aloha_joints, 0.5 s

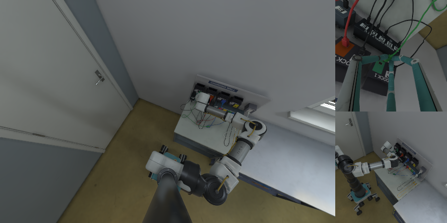R joints 93 26 -115 101 52 -55 -5, 708 -1 974, 52 13 -84, -16 99 5, 4, tips 0 -15 196, 2 4 200, -4 3 201. Torso joints 439. Base. Camera 38 19 1942, 38 18 -91, 41 -91 0
[1.623, 0.448, -2.009, 1.759, 0.910, -0.952, -0.092, 0.02, 0.000, -0.015, 0.196, 0.002, 0.004, 0.200, -0.004, 0.003, 0.201, 0.439, 0.000, 0.000, 0.000]

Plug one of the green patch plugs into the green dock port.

[1.620, 0.433, -1.994, 1.685, 0.964, -0.918, -0.148, 0.35, 0.000, 0.015, 0.185, -0.041, -0.024, 0.170, 0.041, -0.023, 0.170, 0.439, 0.000, 0.000, 0.000]
